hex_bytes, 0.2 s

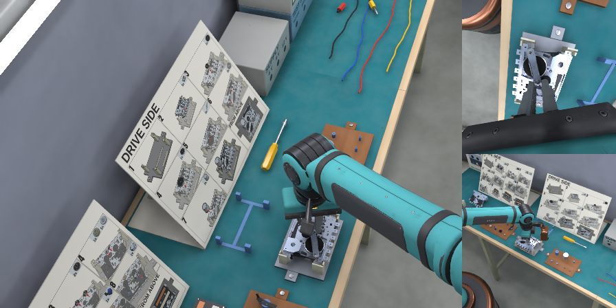R 47 1168 706, 0 100 0, -100 0 -6, 12. Camera 2014, -8 79 61, 99 10 0

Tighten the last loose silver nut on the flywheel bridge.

8028237FD80480129AE43
